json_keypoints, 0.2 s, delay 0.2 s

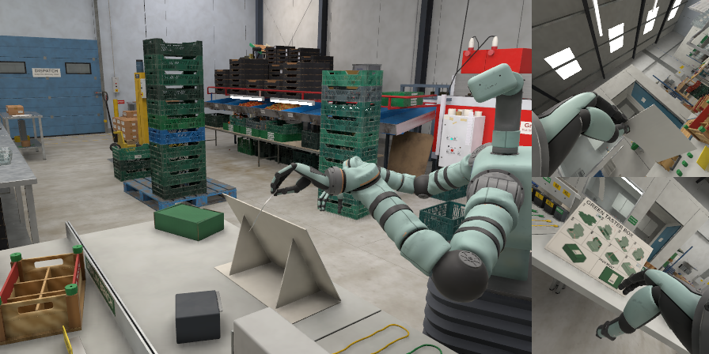R 544 -135 165, -2 32 -95, 56 79 25, 66, tips 13 0 105, 17 79 105, 4 78 105. L 465 489 401, 67 47 -57, -47 -33 -82, 0, tips 13 -38 103, 18 -43 105, 6 -46 105. Base. Camera 65 1293 655, 46 -86 -24, -88 -47 1
{"right": {"points": [547.1, -173.6, 278.5, 520.2, -168.8, 154.1, 568.4, -101.1, 175.9], "thumb": [12.8, -0.2, 104.7], "index": [17.3, 78.5, 105.0], "middle": [3.7, 78.2, 105.4]}, "left": {"points": [384.1, 432.5, 469.8, 459.9, 485.6, 392.8, 469.3, 492.1, 409.2], "thumb": [12.5, -37.8, 102.8], "index": [18.0, -42.7, 105.3], "middle": [6.4, -45.6, 105.0]}, "base": [0.0, 0.0, 0.000]}

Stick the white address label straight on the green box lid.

{"right": {"points": [547.9, -174.9, 278.0, 520.8, -169.8, 153.5, 569.0, -102.2, 175.5], "thumb": [12.2, 0.5, 104.7], "index": [17.2, 78.3, 105.0], "middle": [3.9, 77.4, 105.5]}, "left": {"points": [384.9, 431.5, 469.8, 460.7, 484.6, 392.8, 470.1, 491.1, 409.2], "thumb": [19.5, -66.8, 84.8], "index": [14.6, -15.4, 87.5], "middle": [4.4, -31.6, 96.0]}, "base": [9.1, -22.6, 0.026]}
